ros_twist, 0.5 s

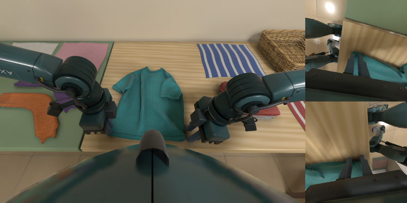R 297 -117 22, 5 31 -95, -100 0 -5, 24. L 312 135 33, 1 -4 -100, 100 1 1, 12. Base. Head 0 52. Camera 105 0 428, 62 0 -79, 0 -100 0

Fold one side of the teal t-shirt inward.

right_twist: {linear: {x: -0.029, y: 0.000, z: 0.000}, angular: {x: 0.00, y: 0.00, z: 0.00}}
right_gripper: {position: 0.024}
left_twist: {linear: {x: 0.001, y: 0.000, z: 0.045}, angular: {x: 0.00, y: 0.02, z: 0.00}}
left_gripper: {position: 0.020}
cmd_vel: {linear: {x: 0.000, y: 0.000}, angular: {z: 0.000}}
head: {pan: 0.00, tilt: 0.00}
